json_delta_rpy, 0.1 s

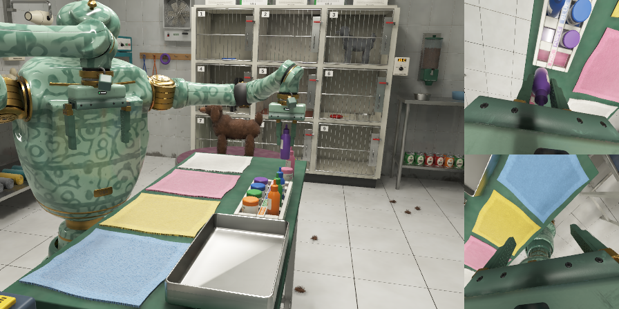R 453 -131 236, 0 0 -100, 0 -100 0, 110. L 468 476 162, 1 0 -100, -82 -58 -1, 31. Base. Camera 1302 -501 430, -72 65 -24, 66 75 3

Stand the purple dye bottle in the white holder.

{"left": {"position": {"x": 11.9, "y": -15.3, "z": -9.4}, "grip": 0.26}}
